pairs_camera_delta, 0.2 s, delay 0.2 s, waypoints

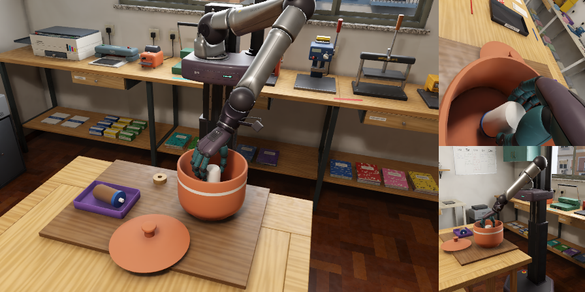R -21 82 1027, -4 87 49, -78 28 -56, 54, tips 15 12 125, 22 81 126, 4 81 126, -13 82 122, -27 84 109. Base. Camera 717, 4 -87 -49

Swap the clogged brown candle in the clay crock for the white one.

position x=+0 y=+0 z=+0 grip=-11 thumb thumb_x=+0 thumb_y=+5 thumb_z=+0 index index_x=-1 index_y=-5 index_z=+0 middle middle_x=+0 middle_y=-7 middle_z=+0 ring ring_x=+0 ring_y=-5 ring_z=+0 little little_x=+0 little_y=-4 little_z=+0 | base forward=+0 left=+0 turn_left=-0.1
